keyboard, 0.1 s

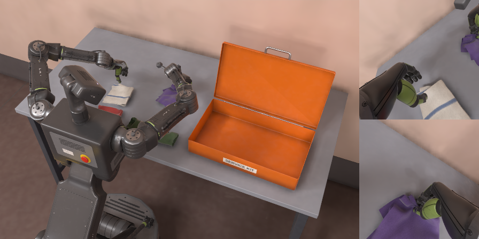R -31 1546 1622, -10 99 -5, 63 10 77, 1, tips 15 35 125, 22 50 126, 4 52 126, -13 47 122, -28 49 109. L -337 1462 1636, 4 100 -2, -38 0 -92, 42, tips 15 -18 124, 21 -76 126, 4 -75 125, -13 -76 121, -27 -78 109. Base. Camera 1562, -2 74 67, 100 2 0

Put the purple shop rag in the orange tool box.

R> x1 L> x1
